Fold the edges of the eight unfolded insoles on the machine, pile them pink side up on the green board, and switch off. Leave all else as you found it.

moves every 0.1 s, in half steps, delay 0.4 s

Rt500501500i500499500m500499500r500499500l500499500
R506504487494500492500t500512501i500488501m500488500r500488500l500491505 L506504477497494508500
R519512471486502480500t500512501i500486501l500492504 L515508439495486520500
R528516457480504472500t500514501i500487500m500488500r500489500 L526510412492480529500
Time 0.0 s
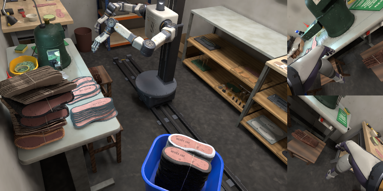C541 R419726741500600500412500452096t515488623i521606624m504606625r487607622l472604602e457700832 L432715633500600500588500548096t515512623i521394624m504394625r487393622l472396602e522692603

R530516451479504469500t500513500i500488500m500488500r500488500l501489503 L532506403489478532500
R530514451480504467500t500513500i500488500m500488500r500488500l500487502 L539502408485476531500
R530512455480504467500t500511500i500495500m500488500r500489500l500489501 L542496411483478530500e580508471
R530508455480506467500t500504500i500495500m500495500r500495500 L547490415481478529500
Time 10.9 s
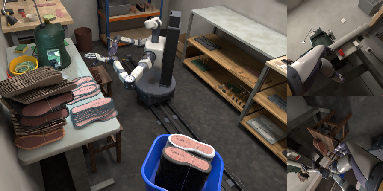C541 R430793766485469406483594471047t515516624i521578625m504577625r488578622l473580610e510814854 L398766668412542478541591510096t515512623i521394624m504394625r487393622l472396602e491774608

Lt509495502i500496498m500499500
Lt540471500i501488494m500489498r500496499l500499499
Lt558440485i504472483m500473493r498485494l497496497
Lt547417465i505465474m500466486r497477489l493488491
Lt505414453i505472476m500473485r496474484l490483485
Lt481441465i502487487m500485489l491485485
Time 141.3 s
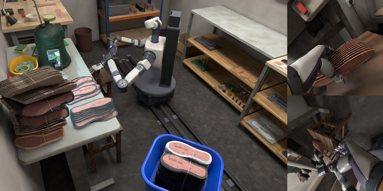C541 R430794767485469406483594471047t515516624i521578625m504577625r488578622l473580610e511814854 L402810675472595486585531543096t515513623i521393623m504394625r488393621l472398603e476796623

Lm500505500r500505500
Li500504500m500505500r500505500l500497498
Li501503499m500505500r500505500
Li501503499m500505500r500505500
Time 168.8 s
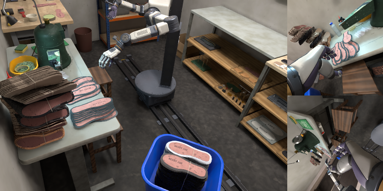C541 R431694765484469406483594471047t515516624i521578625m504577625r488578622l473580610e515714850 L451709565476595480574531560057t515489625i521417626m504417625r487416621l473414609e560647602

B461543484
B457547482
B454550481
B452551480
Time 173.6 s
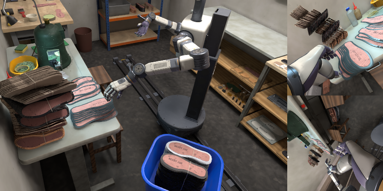C541 R501694686462469413477594476047t515516624i521578625m504577625r488578622l473580610e601714750 L473710487472595487586531541057t515489625i521417626m504417625r487416621l473414609e587647499

hold
hold
hold
hold
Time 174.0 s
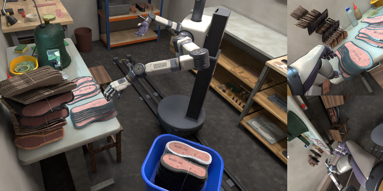C541 R501694686462469413477594476047t515516624i521578625m504577625r488578622l473580610e601714750 L473710487472595487586531541057t515489625i521417626m504417625r487416621l473414609e587647499

hold
Lt510495501i500492499m500498500
Lt538475496i502477496m500483502r500492501l499498500
Lt553451481i504459487m500461497r499477500l497493498
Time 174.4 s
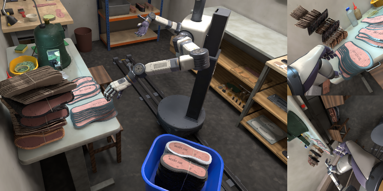C541 R501694686462469413477594476047t515516624i521578625m504577625r488578622l473580610e601714750 L473710487472595487586531541057t515489625i521417626m504417625r487416621l473414609e587647499

Lt541434463i505453476m500444484r497460491l492477489
Lt505431455i504465477m500456481r496455480l490470481
Lt487453467m500475485r497470483l491473479
Lt488481487i501494494m500491493l496489491
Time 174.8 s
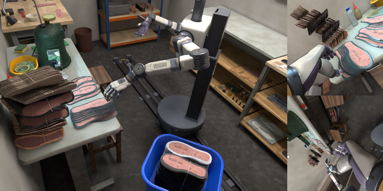C541 R501694686462469413477594476047t515516624i521578625m504577625r488578622l473580610e601714750 L473710487472595487586531541058t542476624i522401624m504406627r487411622l472413609e587647499

Lt493496499i500501501m501500500r499493494l499496496
Lt495506508i501511510m500540519r500514509l500505504
Lt489512514i502518515m501591505r504568515l504537517
Lt481518516i502527519m501599460r507600482l513573500
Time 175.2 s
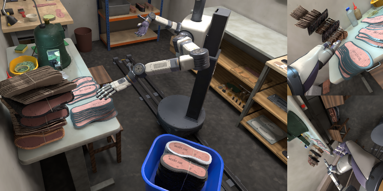C541 R501694686462469413477594476047t515516624i521578625m504577625r488578622l473580610e601714750 L472710487472595487586531541030t563400576i527358599m504352608r483363605l461380589e587647499

Lt477516510i501521513m501562442r506579448l516574465
Lt484507503r503532443l506542450
Lt493504501i500505502l505509468
Lt499503501m500500493l503499490
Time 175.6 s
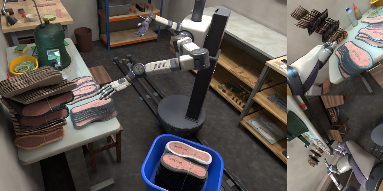C541 R501694686462469413477594476047t515516624i521578625m504577625r488578622l473580610e601714750 L472710487472595487586531541006t555405584i528368608m505399627r484385617l462391599e587647499

Lt500504502m500499495l501499496
Lt500503501
L485518514500498500500t500501500
L462548536500496500500
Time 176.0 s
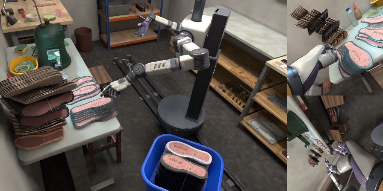C541 R501694686462469413477594476047t515516624i521578625m504577625r488578622l473580610e601714750 L473710487472595487586531541000t533419594i529390621m506461569r490463560l477464558e587647499

L443570554500494500500
L437578561500494500500
L443572554500494500500
L453568543
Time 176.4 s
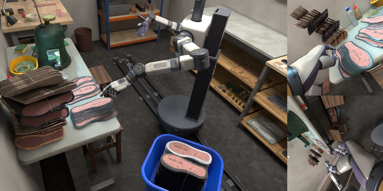C541 R501694686462469413477594476047t515516624i521578625m504577625r488578622l473580610e601714750 L472710488472595486586531541000t533422595i529390621m506460564r490463559l478463555e586648499

L466562524500496500500
L481558506
L492540497
L499518497
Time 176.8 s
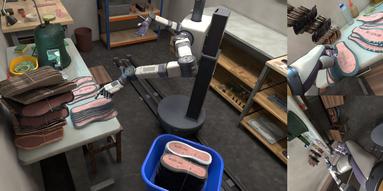C541 R501694686462469413477594476047t515516624i521578625m504577625r488578622l473580610e601714750 L459726500473595486584531545000t533422595i529390621m506460564r490463559l478463555e567659497

L500504500
hold
hold
hold
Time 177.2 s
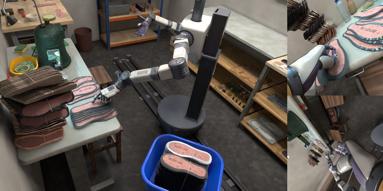C541 R501694686462469413477594476047t515516624i521578625m504577625r488578622l473580610e601714750 L456736501473595485583530546000t533422595i529390621m506460564r490463559l478463555e561662497

hold
hold
hold
L500504500
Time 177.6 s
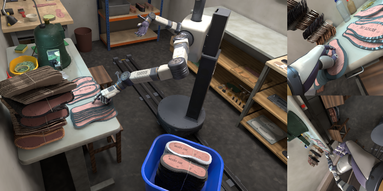C541 R501694686462469413477594476047t515516624i521578625m504577625r488578622l473580610e601714750 L456737501473595485583531546000t533422595i529390621m506460564r490463559l478463555e561662497

L500506500
L500508500
L500508500
L500510500
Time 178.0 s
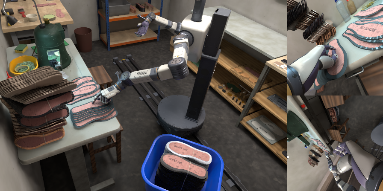C541 R501694686462469413477594476047t515516624i521578625m504577625r488578622l473580610e601714750 L456736501473595485583531546000t533422595i529390621m506460564r490463559l478463555e561662497

L499510497i499502501
L499500497
Li499504501
L500500500
